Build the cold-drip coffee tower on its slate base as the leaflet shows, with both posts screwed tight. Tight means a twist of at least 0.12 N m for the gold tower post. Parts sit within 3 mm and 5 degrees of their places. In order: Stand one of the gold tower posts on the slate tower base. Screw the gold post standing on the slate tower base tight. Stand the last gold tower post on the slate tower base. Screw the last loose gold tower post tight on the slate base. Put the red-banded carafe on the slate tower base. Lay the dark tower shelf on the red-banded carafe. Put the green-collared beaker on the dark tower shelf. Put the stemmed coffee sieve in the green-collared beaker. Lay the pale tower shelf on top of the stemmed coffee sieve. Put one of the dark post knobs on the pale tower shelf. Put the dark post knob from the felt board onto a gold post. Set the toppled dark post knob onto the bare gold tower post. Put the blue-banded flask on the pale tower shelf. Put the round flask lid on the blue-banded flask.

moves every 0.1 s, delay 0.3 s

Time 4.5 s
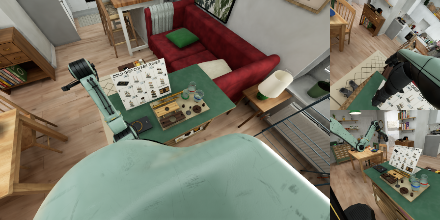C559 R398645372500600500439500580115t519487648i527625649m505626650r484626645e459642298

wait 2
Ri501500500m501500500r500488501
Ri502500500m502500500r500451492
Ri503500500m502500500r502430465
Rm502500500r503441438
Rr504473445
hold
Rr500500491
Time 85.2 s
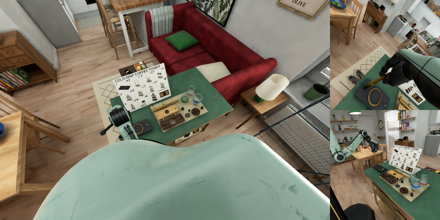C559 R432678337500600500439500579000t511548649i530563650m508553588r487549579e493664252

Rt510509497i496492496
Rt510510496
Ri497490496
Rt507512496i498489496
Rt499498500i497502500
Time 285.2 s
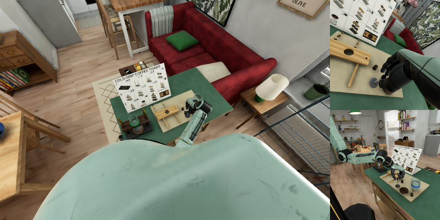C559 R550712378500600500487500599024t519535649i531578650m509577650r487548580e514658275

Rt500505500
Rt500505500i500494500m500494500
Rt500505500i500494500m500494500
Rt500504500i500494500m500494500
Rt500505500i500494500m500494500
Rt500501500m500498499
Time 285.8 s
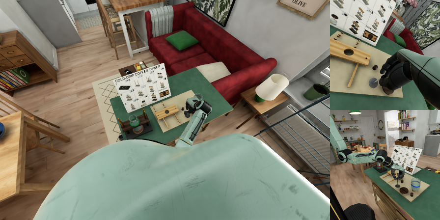C559 R550712378500600500487500599009t520541649i531570650m509569650r487548580e514658275

Rt500505498i499498499m499497498r500500499
Rt501509497i499498498m499495497r500500496
Rt500507498i499499499m499497498
Rr500500496
Rr500500497
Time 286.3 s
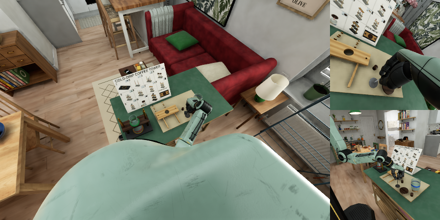C559 R550712378500600500487500599004t520543649i531565650m508567650r487548579e514658275

Rt500505498r500500497
Rr500501497
R500498500
R500491500
R499482500t499505499r500501498
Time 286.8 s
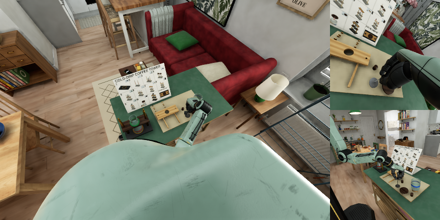C559 R550712378500600500487500599004t520543648i531566650m508567650r487549573e514658275

R494475500
R488470500500499500500
R478467501
R468467501499498500500i500497499m500496499
R460469501499497500500t500507498m500496498r500501499
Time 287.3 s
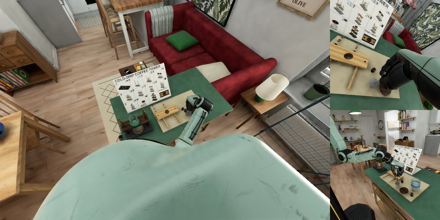C559 R547701378501600501487499599004t520543649i531566650m508567650r487550570e513658275

R456471501500497500500i499497499m500495498r500501498
R455474501500497501500
R454476500499497501500t499507498r500501498
R453477500499497501500
R453478500500497500500
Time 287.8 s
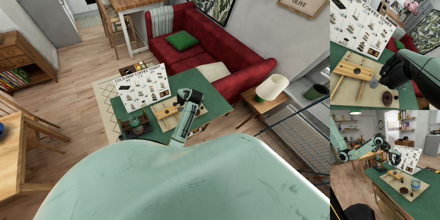C559 R526684378501600501482499598003t520543649i530565650m508567650r487551569e507659275

R452479498500497500500
R452480496500497501500
R452480495500496501500
R452480494499496501500
R453481492499496501500
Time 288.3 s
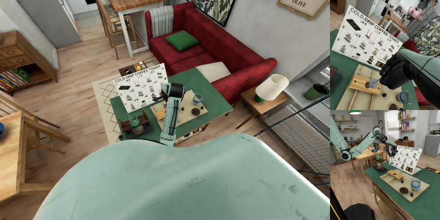C559 R502673377502600501477500597003t519543648i530565650m508567650r487552567e501659276

R453482490500496501500
R453483485500496500500
R455484481500497500500
R457486476500496501500
R461488470499496501500
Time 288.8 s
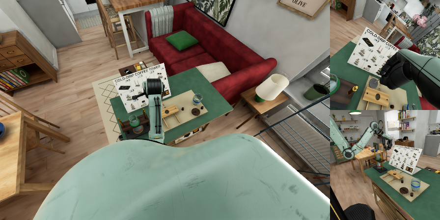C559 R473661371501600501470500595003t519543648i530565650m508567650r487552567e493659278

R468490466499496501500
R474493464
R483498466499497500500
R491501473
R496507483
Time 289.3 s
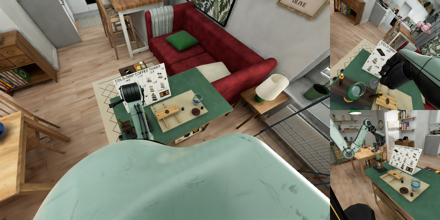C559 R453655354501600501464499593003t519543648i530565650m508567650r487552567e487660272

R498512492
R499509498t499506498i500499499m500496498
R500503500500499500500t499504499r500499501
Rr500499502
Ri500499500
